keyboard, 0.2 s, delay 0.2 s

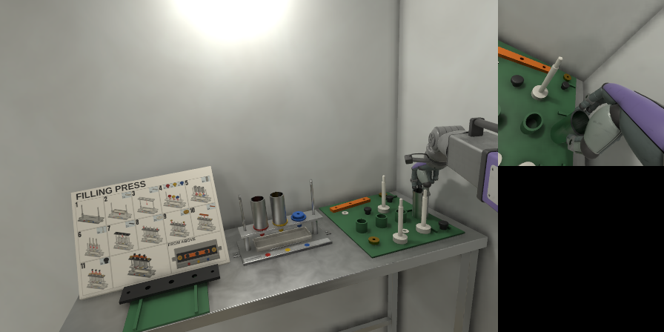R 496 414 811, 0 100 0, 19 0 98, 37, tips 15 18 122, 24 71 123, 6 71 123, -8 30 72, -16 30 63. Base. Camera 1366, -4 29 96, 99 14 0

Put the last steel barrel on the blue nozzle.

> a9 r45 s1 x15 thumb 1 3 -2 index 0 -2 0 middle 0 -3 -1 ring 0 -1 -2 little -1 0 -2
